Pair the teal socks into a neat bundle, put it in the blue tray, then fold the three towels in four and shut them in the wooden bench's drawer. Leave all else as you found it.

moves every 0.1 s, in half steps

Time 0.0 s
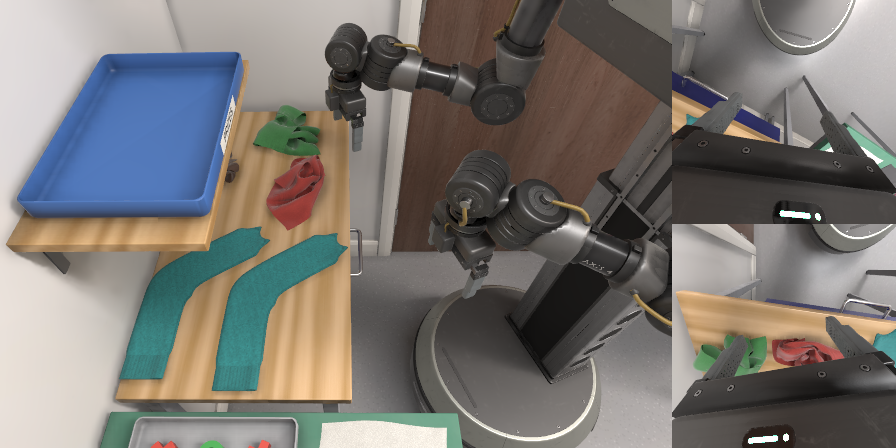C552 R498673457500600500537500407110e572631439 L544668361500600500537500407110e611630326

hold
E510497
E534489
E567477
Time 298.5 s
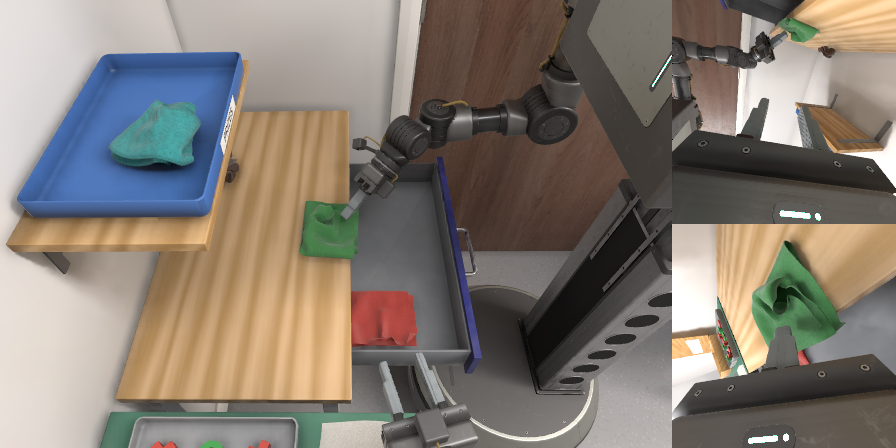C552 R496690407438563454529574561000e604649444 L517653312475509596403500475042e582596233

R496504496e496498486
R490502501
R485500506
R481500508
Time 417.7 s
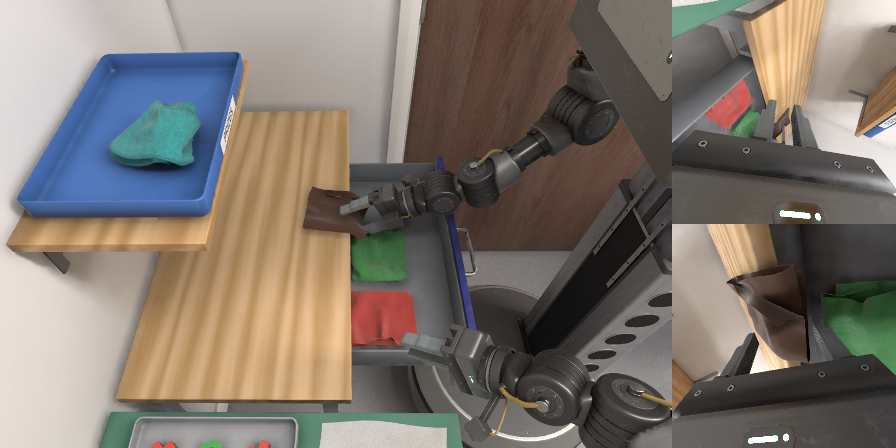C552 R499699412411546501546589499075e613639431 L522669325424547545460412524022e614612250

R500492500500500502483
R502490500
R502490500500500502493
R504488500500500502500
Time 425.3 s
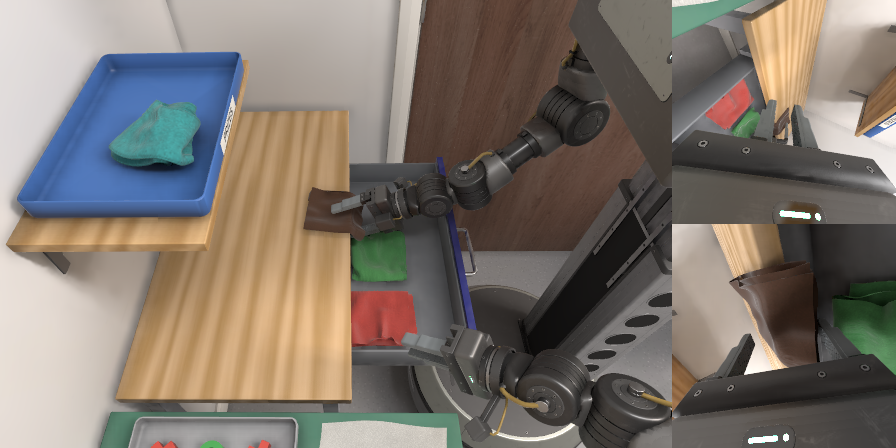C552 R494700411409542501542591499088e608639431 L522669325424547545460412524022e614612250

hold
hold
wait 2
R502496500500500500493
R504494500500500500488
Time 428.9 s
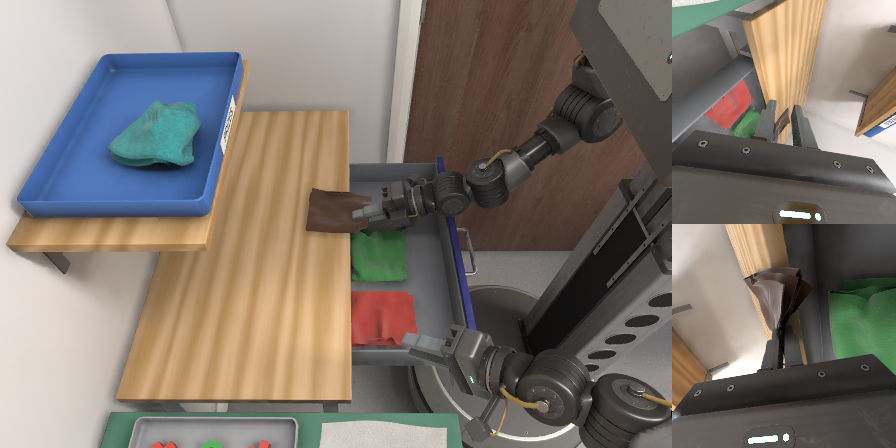C552 R502695412408538501538592499004e617638432 L522669325424547545460412524022e614612250

R517472512499500492500
R520462518499500492500e537492508
R519464522499500492500
R515470527501500492500
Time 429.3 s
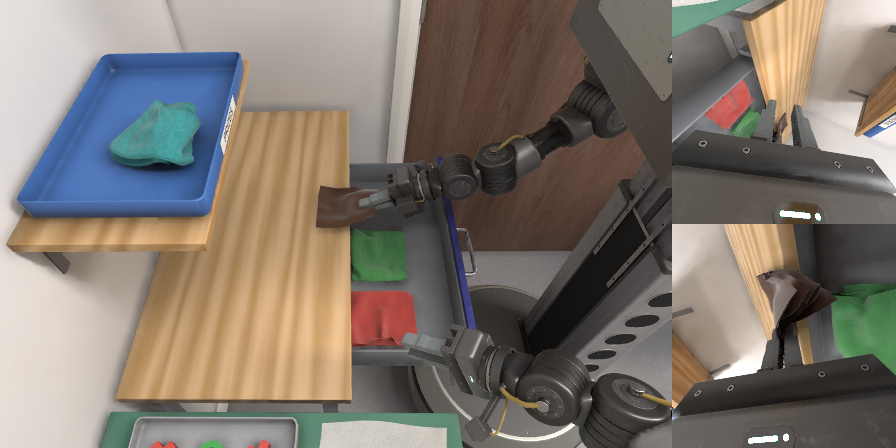C552 R506688415410544501544590499004e624637434 L522669325424547545460412524022e614612250

R512482535501500492500
R507488546499500494500
R507494560499500494500
R506494570499500494500
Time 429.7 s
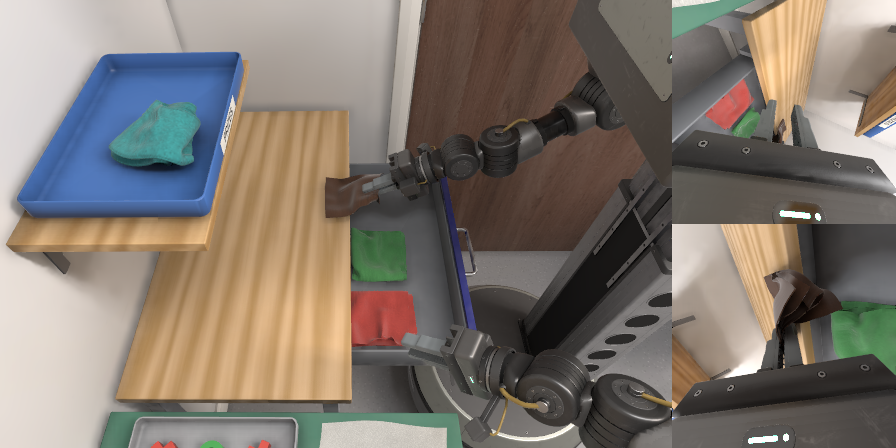C552 R508685422412548501548588499004e628637441 L522669325424547545460412524022e614612250

R504496572499500494500
R503496566499500494500
R504498552499500494500
R506500536501500494500
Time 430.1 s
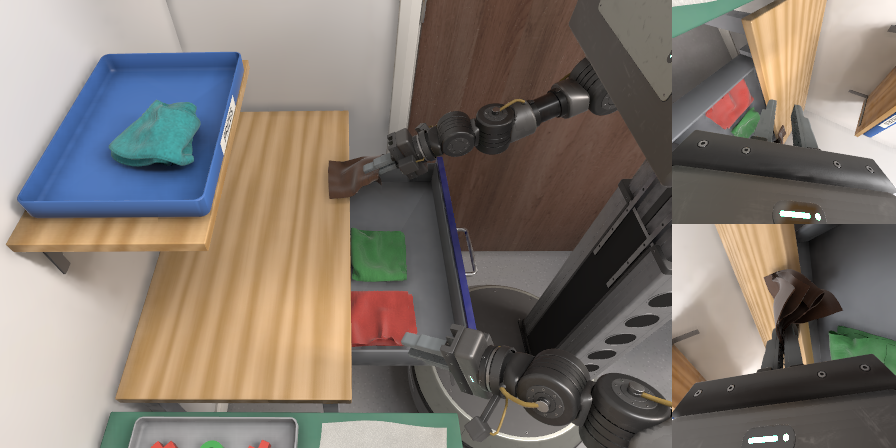C552 R509684438415552501552585499004e629636452 L522669325424547545460412524022e614612250

R506510515501500492500
R504524504499500490500
R502542496499500490500
R503554494501500488500
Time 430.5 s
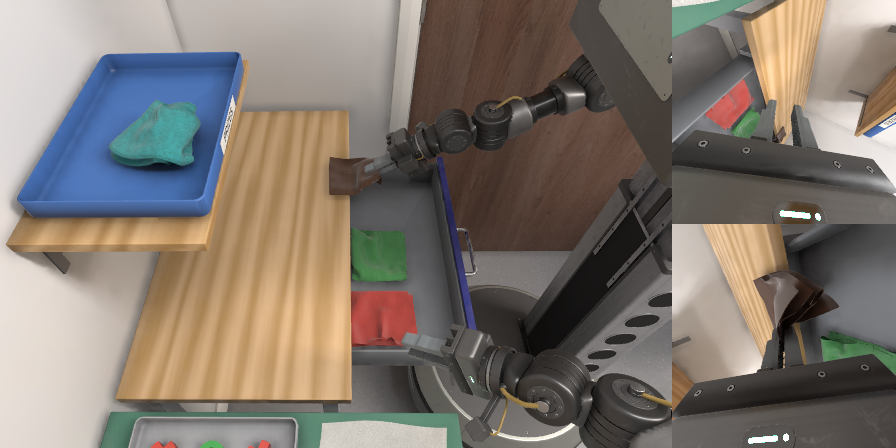C552 R510688440417556501556583499004e628637454 L522669325424547545460412524022e614612250

R503556494501500488500
R506552495501500488500
R508546497499500488500
R510540497498500486500
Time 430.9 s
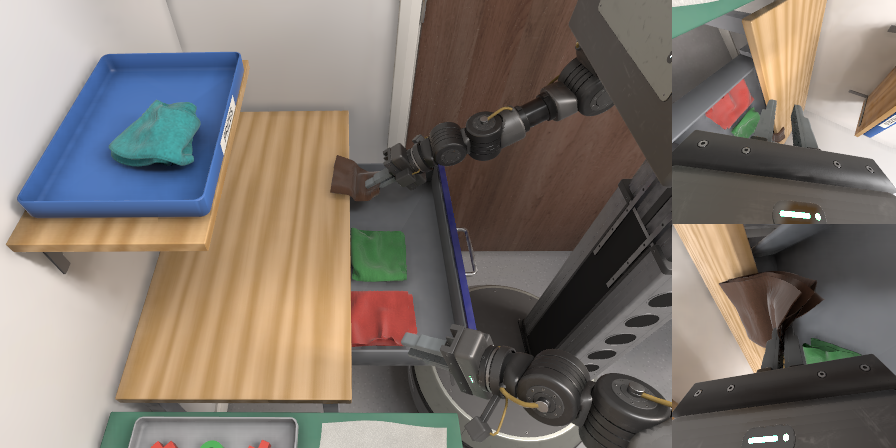C552 R511701439423564501564577499004e624638453 L522669325424547545460412524022e614612250

R512534499500500486500
R516532500500500486500e495502490
R518532500500500486500
R520530500498500486500
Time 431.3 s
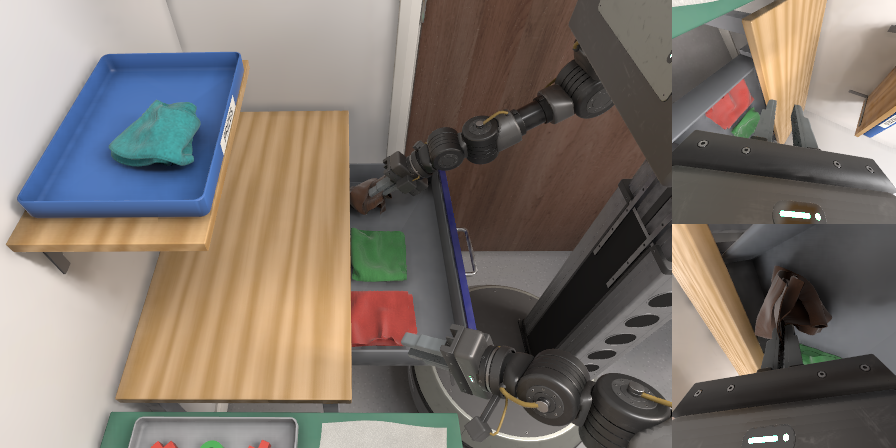C552 R514708439430571501571570499004e623638451 L522669325424547545460412524022e614612250

R518526500498500486500
R518524502500500486500
R518522502500500484500
R520520500500500482500
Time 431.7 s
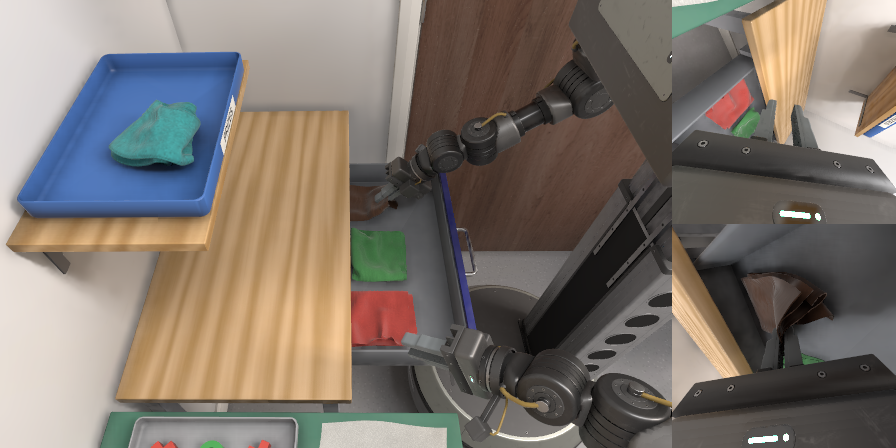C552 R517713439436577500577564499004e622638451 L522669325424547545460412524022e614612250

R520520500500500482500
R522520498500500482500
R520518500500500480500
R518514500500500482500
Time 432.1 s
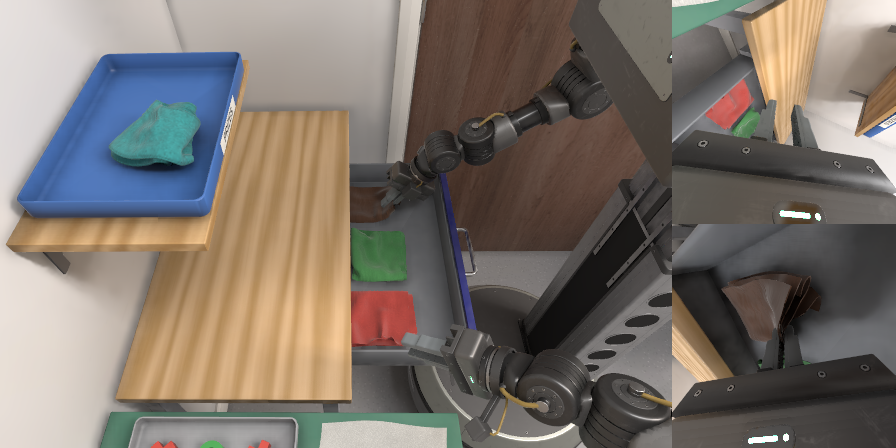C552 R522717439448586500586552499004e620639451 L522669325424547545460412524022e614612250

R514510500500500484500
R510508499500500486500
R506504499
R502502500500500496500
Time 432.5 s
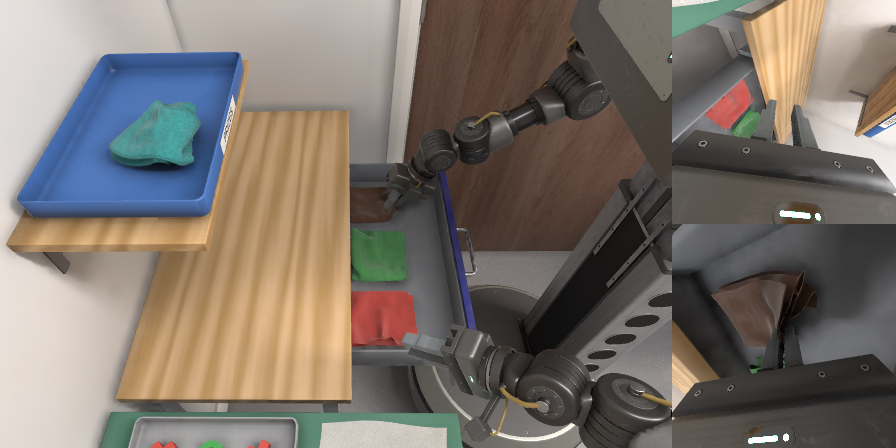C552 R524719439456590501590544499004e619639451 L522669325424547545460412524022e614612250

hold
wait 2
R500500500
R500500500500500500510
R502500500500500498507
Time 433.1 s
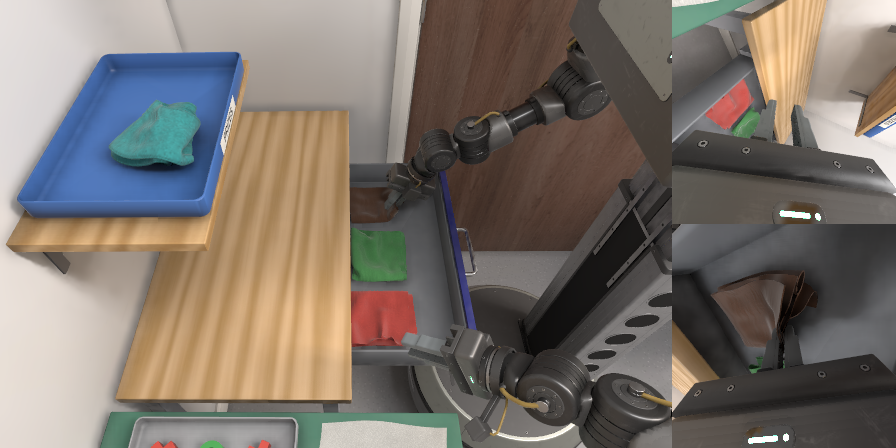C552 R525719438457590500590543499008e619639451 L522669325424547545460412524022e614612250

R504500502499500494519
R506496501499500492500
R510494501499500492519
R512494501501500492500
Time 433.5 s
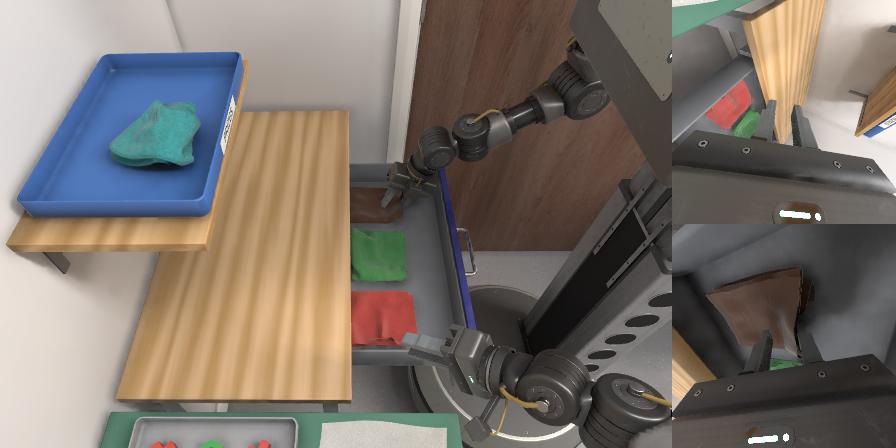C552 R526718439461592500592539499034e619639451 L522669325424547545460412524022e614612250

R514496500501500490512
R512494499499500490500
R512494499499500492500
R512494501499500494500
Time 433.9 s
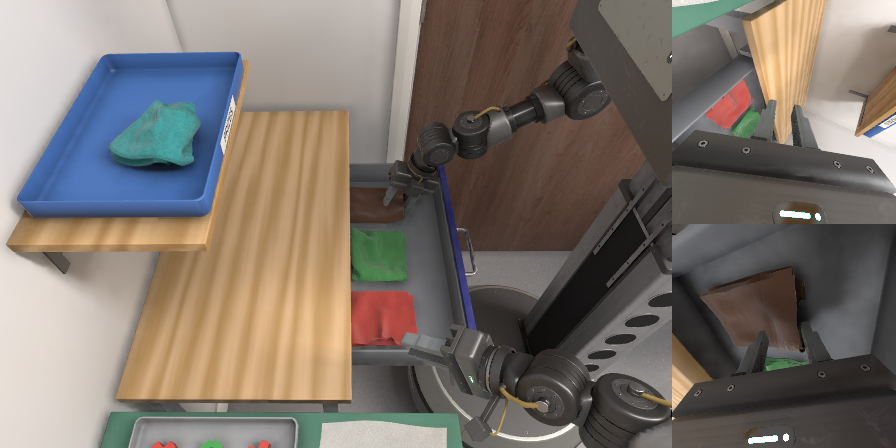C552 R529717438467595500595533499046e619639451 L522669325424547545460412524022e614612250

R512492501501500494500
R512490501501500494500
R510488499
R506480499
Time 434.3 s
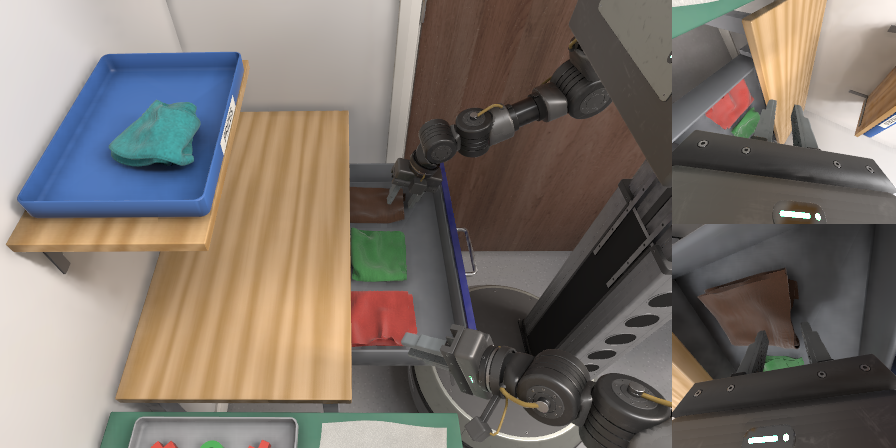C552 R531714438470596500596530499046e620639452 L522669325424547545460412524022e614612250

R506470497498500502500
R506458495498500504500e520496500
R503448494500500504500e517496506
R501444492500500504500
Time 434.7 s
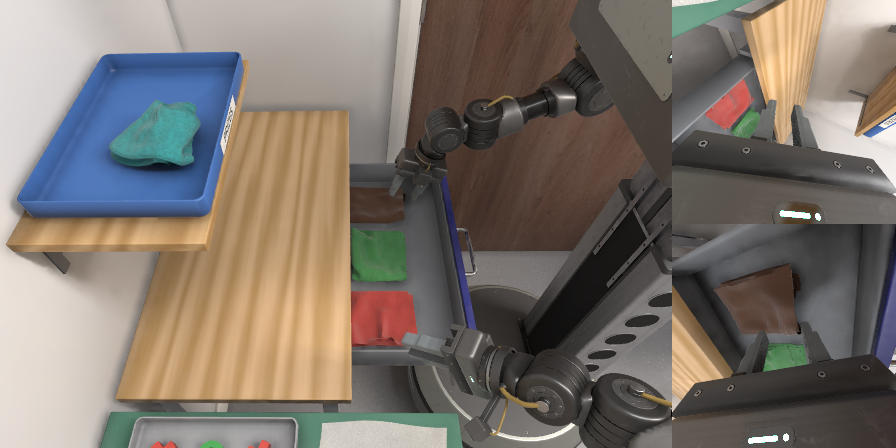C552 R532706438468595500595532499046e624638452 L522669325424547545460412524022e614612250

R501448492
R499460494500500502500
R500472496500500504500
hold
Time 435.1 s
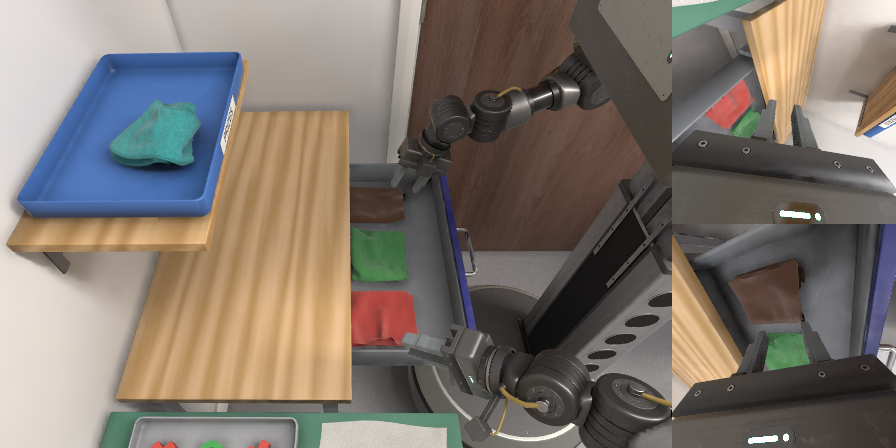C552 R532697436466594500594534499046e625637457 L522669325424547545460412524022e614612250

R502496498
hold
hold
hold
hold
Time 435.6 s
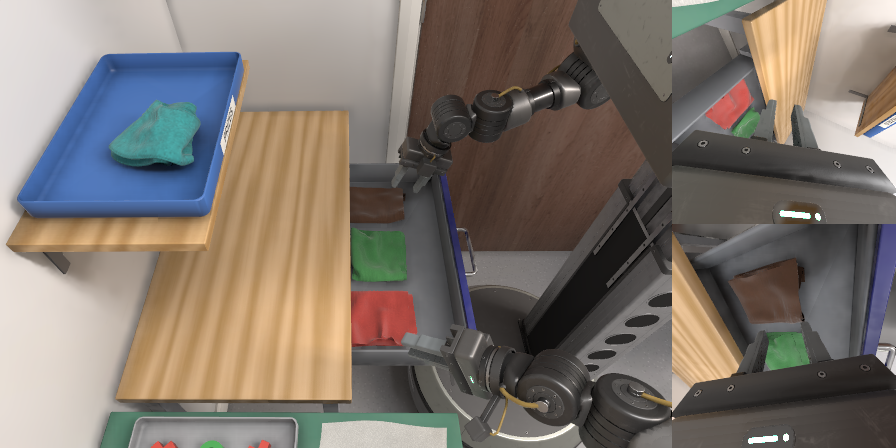C552 R532697436466594500594534499046e625637458 L522669325424547545460412524022e614612250

R495500489500500502500
R491500473500500504500
R487500453501500506500e471506507
R485500439499500508500
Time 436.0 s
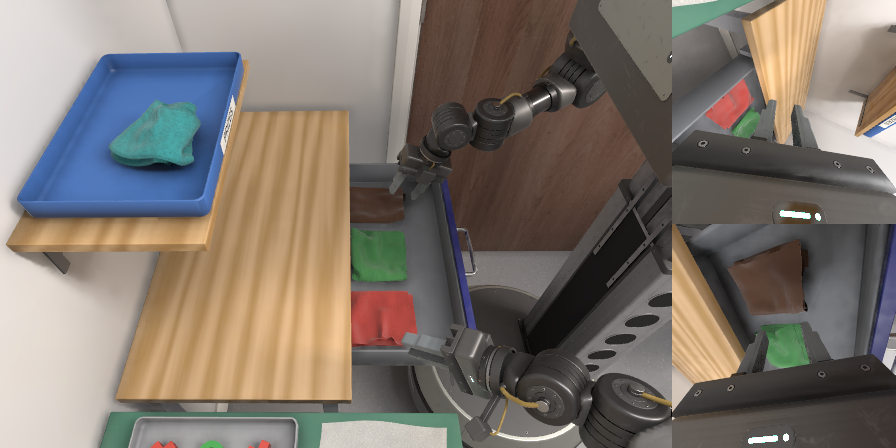C552 R530697429463593500593537499046e621638459 L522669325424547545460412524022e614612250

R483500435499500510500
R482500442501500508500
R478504448501500508500
R477508454501500506500
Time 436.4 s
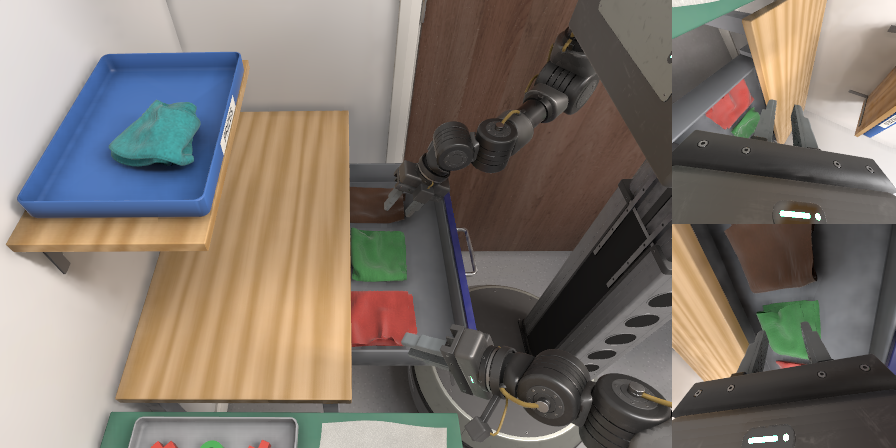C552 R526697418457590500590543499046e613639456 L522669325424547545460412524022e614612250

R477516456499500506500
R475520458499500508500
R476524462501500506500
R476522468501500506500
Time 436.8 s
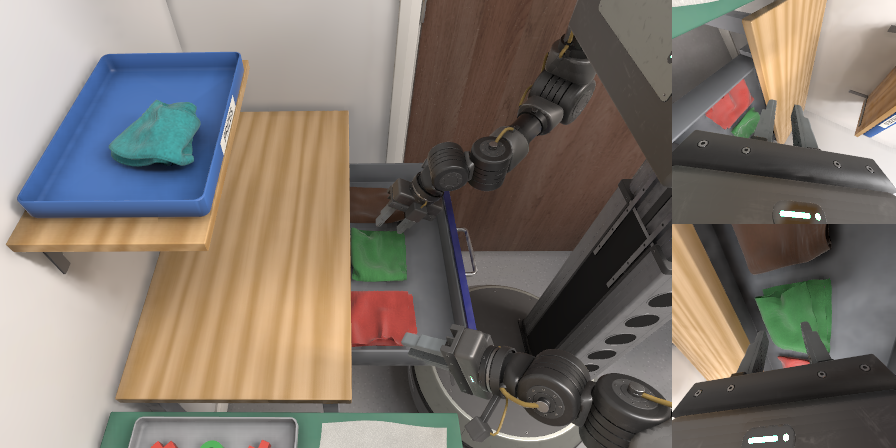C552 R521701409453588501588547499046e608640448 L522669325424547545460412524022e614612250

R481518476
R490514485498500504500
R495506492
hold
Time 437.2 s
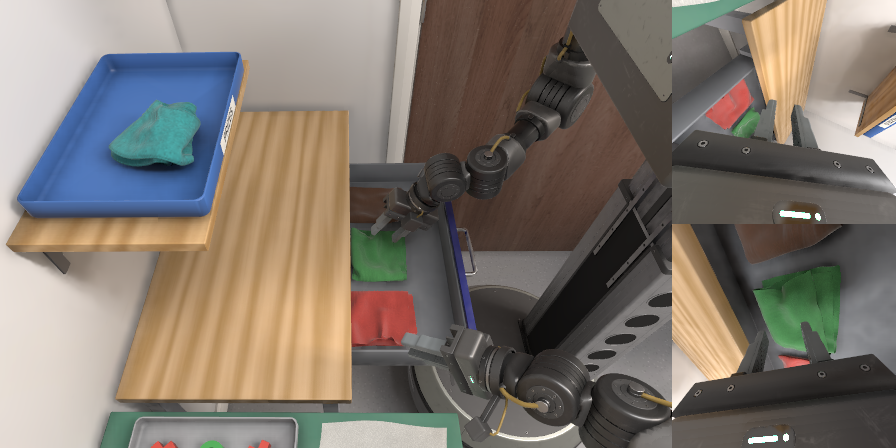C552 R518704405450587500587550499046e607640445 L522669325424547545460412524022e614612250

hold
hold
R493502495500500500491
R489504487500500502481
R479506478
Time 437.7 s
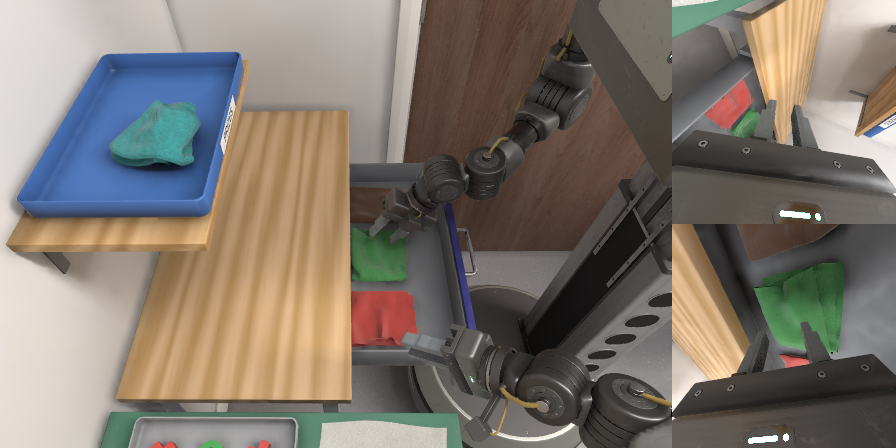C552 R517705404450587500587550499039e605640444 L522669325424547545460412524022e614612250

R473510471500500502479
R466512464
R465514460500500502491
R466516462500500502500
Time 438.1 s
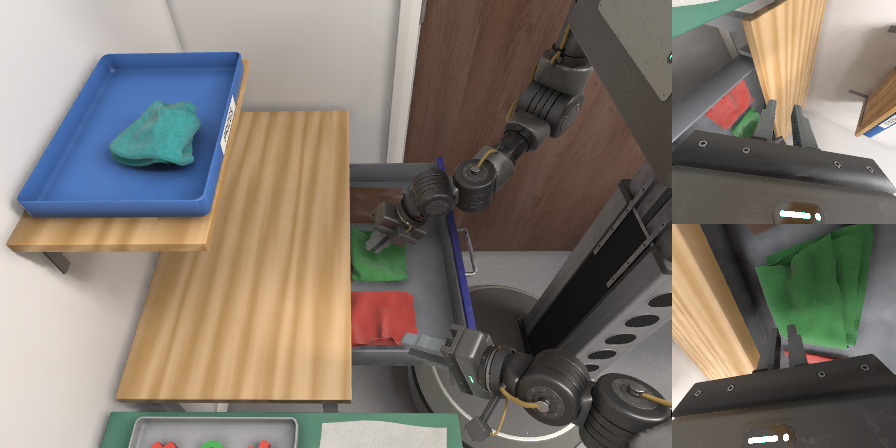C552 R511707397449586501586551499009e598640437 L522669325424547545460412524022e614612250

R470516463500500502491
R477516472500500502500
R486516479
R493518487
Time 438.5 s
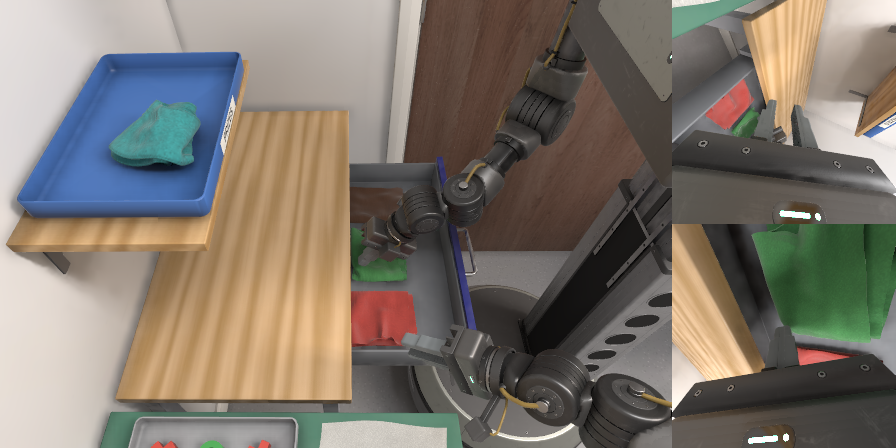C552 R506711391448585501585552499000e592639430 L522669325424547545460412524022e614612250

R499522494
R500526496
R500528496e484498504
R502526498
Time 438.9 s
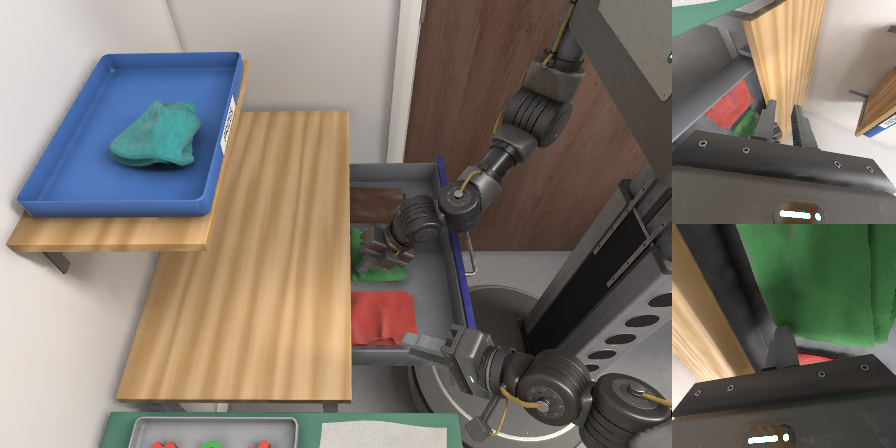C552 R505716389448585501585552499000e590638429 L522669325424547545460412524022e614612250

R502524500
R502518498
R500512498e490500505
R500506500e493500509
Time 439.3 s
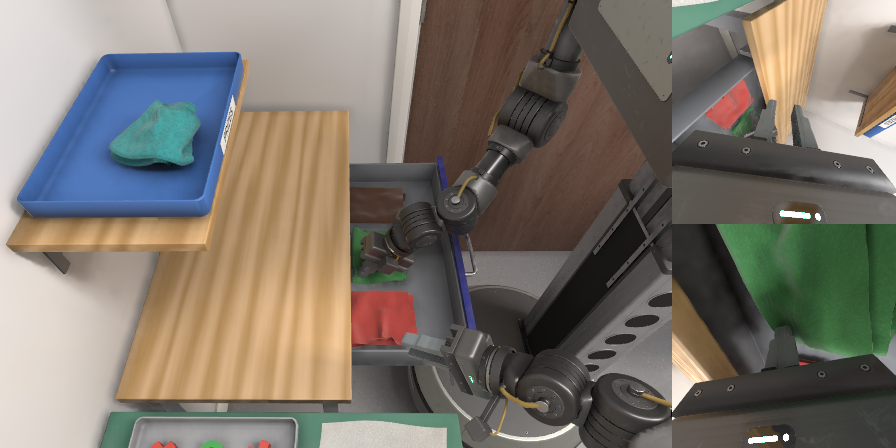C552 R505720389448585501585552499000e587638429 L522669325424547545460412524022e614612250

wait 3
R502502500500500500500
hold
hold
R500504502
R500506500
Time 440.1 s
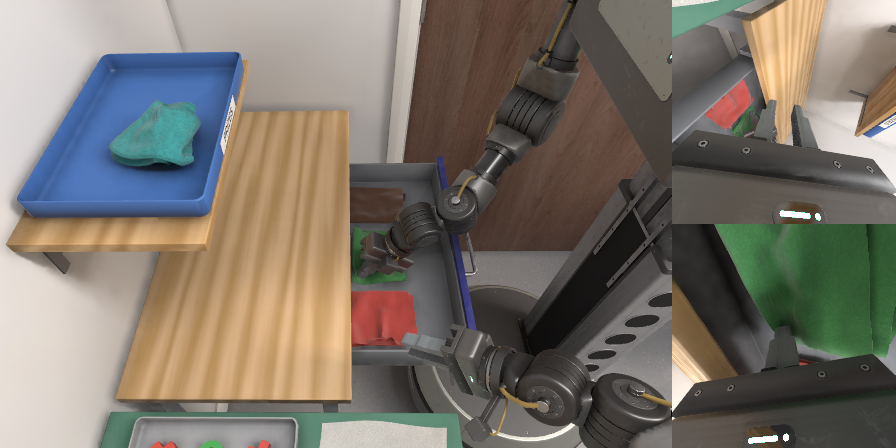C552 R505720389447585500585553498000e587638429 L522669325424547545460412524022e614612250

R502508500
R502506502
R500502502
R500496504
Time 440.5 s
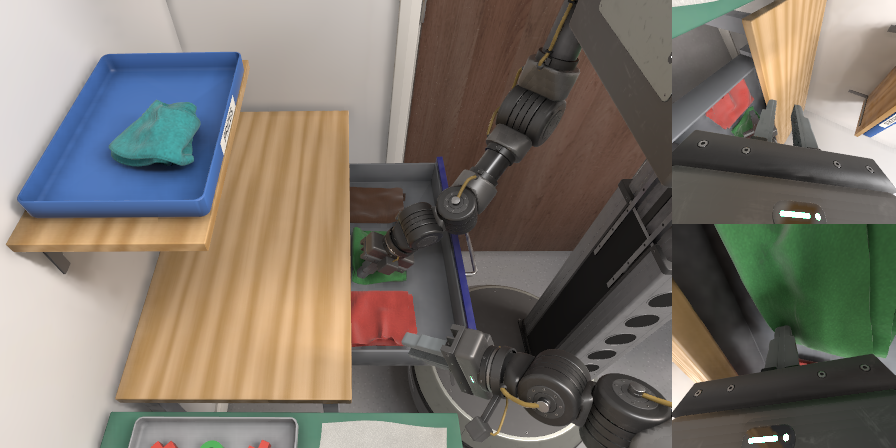C552 R505720389447585500585553498000e587638429 L522669325424547545460412524022e614612250

R501492506
R499490508
R497492512
R494498523
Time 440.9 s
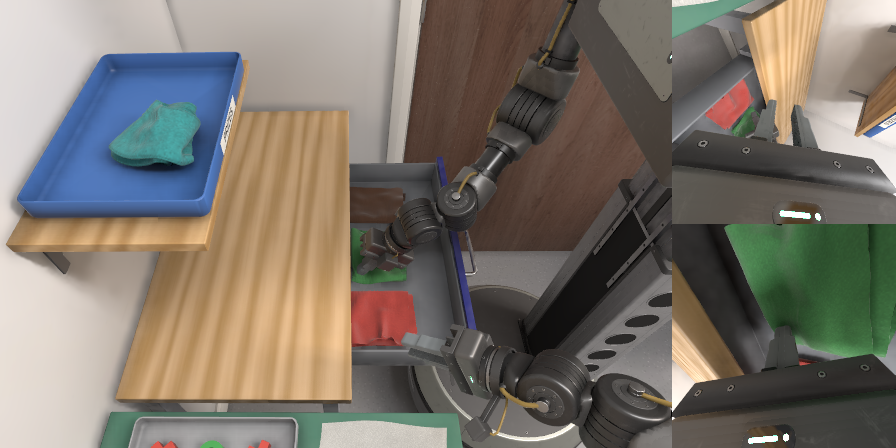C552 R505719391448585501585552499000e588638431 L522669325424547545460412524022e614612250

R493502531
R494502537
R496500541
R497500543
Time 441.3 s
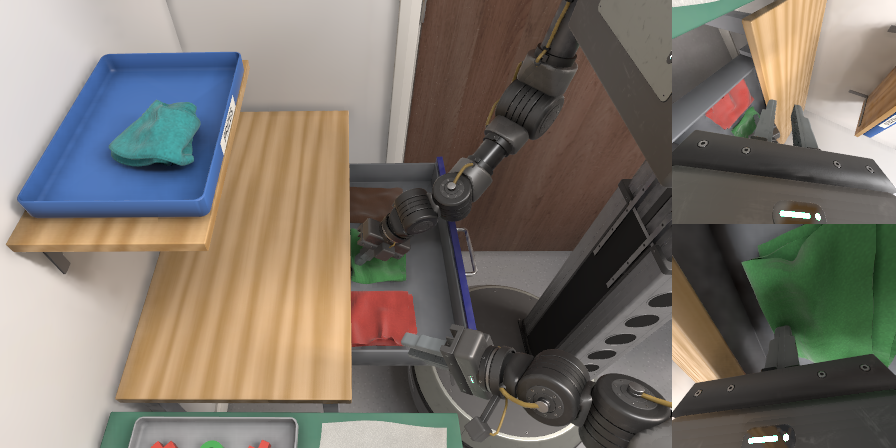C552 R504719397447585501585553499000e589639437 L522669325424547545460412524022e614612250

R499500542
R499500544
R499500544
R499502542
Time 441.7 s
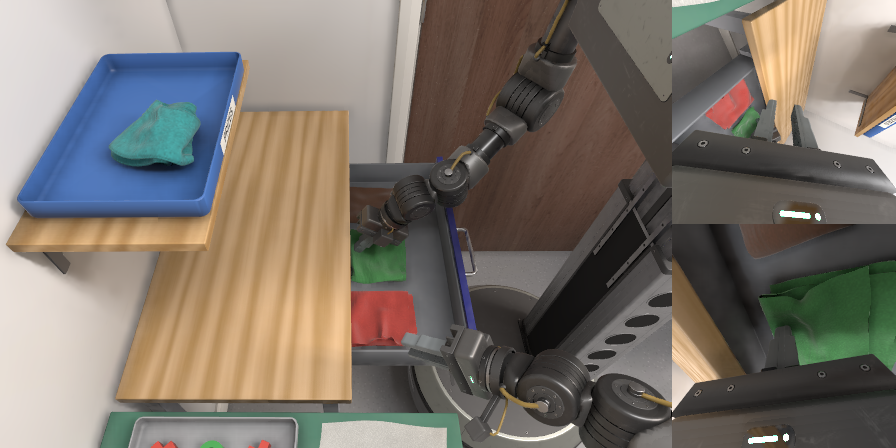C552 R504719407448585501585552499000e591640444 L522669325424547545460412524022e614612250

R500500534
R501502524
R502506514
R501508506
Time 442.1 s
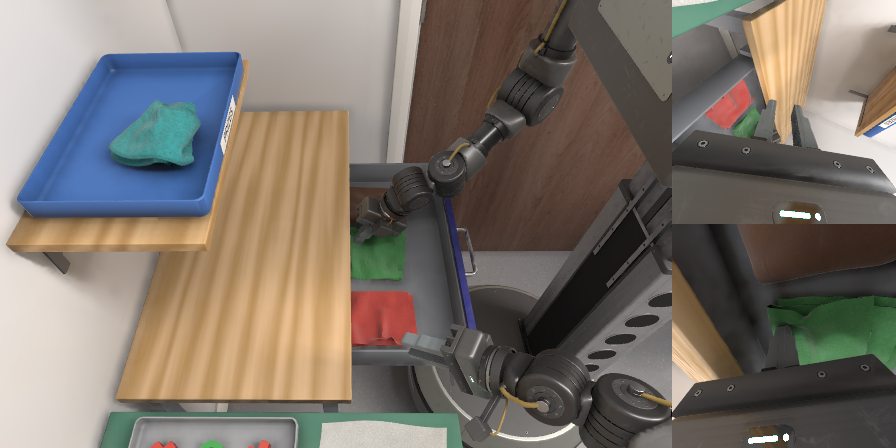C552 R504720413447585500585553499000e592640448 L522669325424547545460412524022e614612250

R502508502
R500508502
hold
R504500500
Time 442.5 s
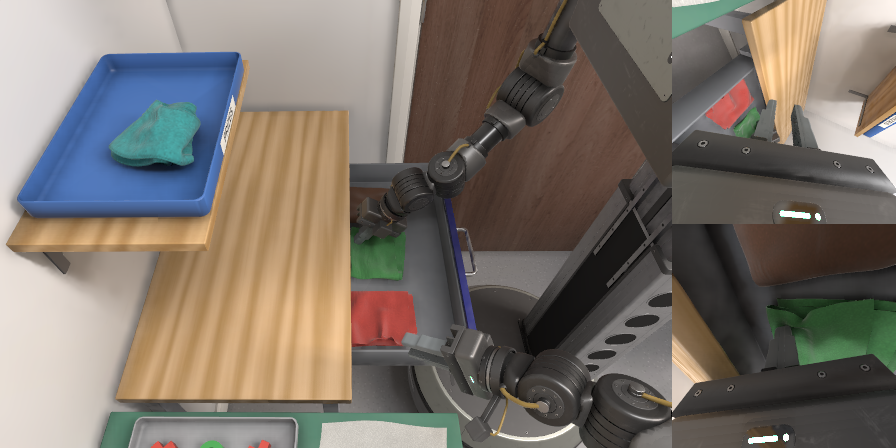C552 R504721413447585500585553498000e592640448 L522669325424547545460412524022e614612250

R510492499
R518478496
R525460493
R533448492500500498500
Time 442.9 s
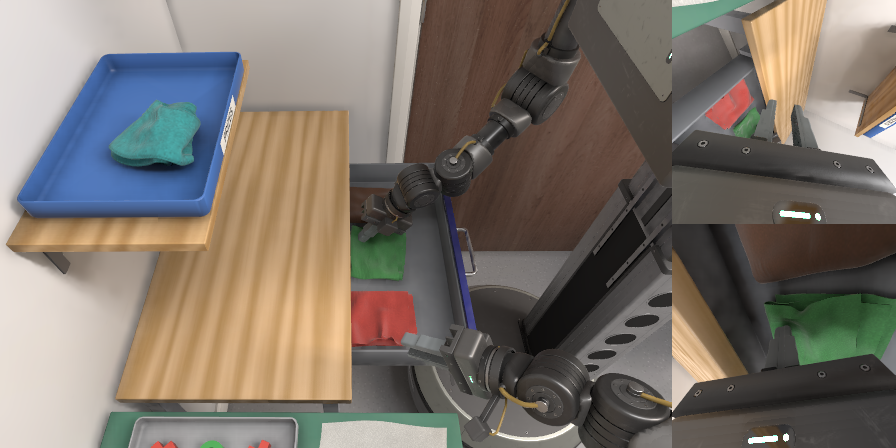C552 R507716412447585500585553498000e596640450 L522669325424547545460412524022e614612250

R535446492
R531450491
R525464493
R516476496
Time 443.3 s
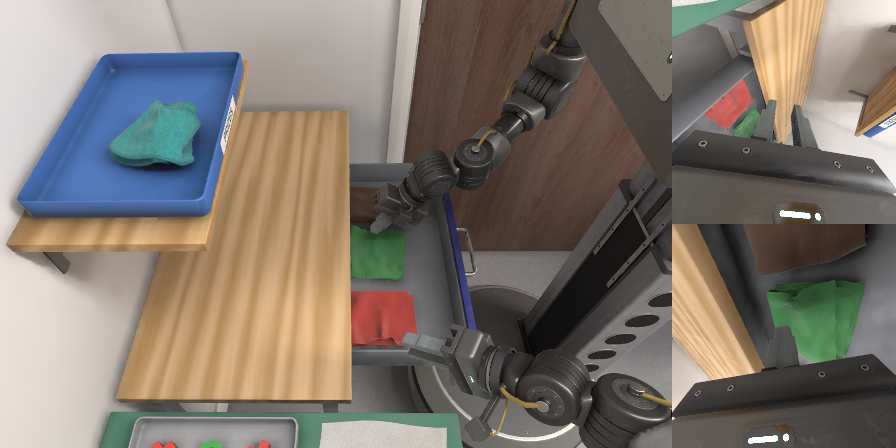C552 R514706411448586500586552499000e602640453 L522669325424547545460412524022e614612250

hold
R502498500
hold
hold
R512490499500500498500
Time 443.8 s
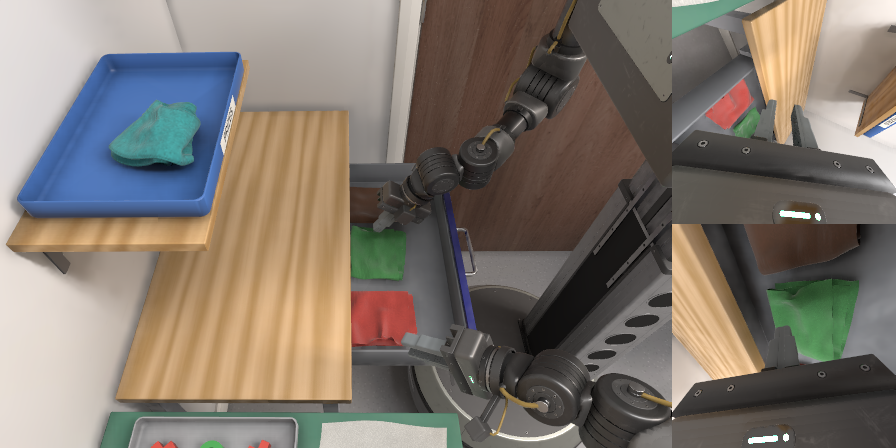C552 R515704411448586500586552499000e602640454 L522669325424547545460412524022e614612250

R524480495500500496500
R542472493499500494500
R553466492e523498506
R561468491502500496500
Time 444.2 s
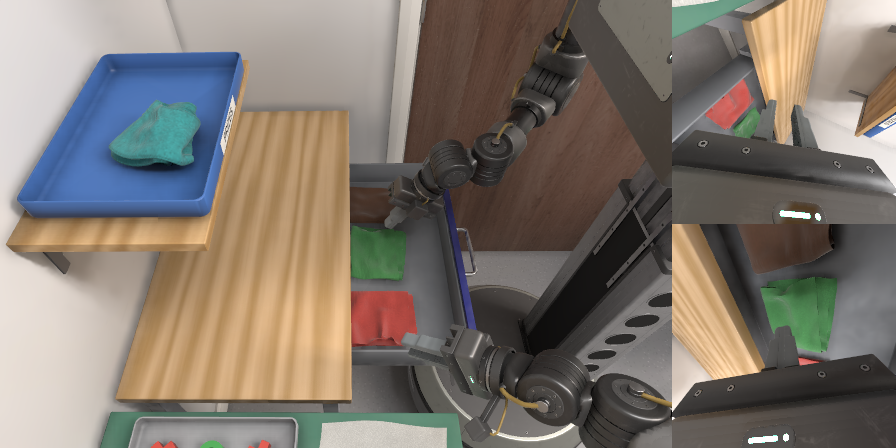C552 R523699409451587500587549498000e606640455 L522669325424547545460412524022e614612250

R565474489501500494500
R563486489501500492500
R563496489499500492500
R567498487499500494500
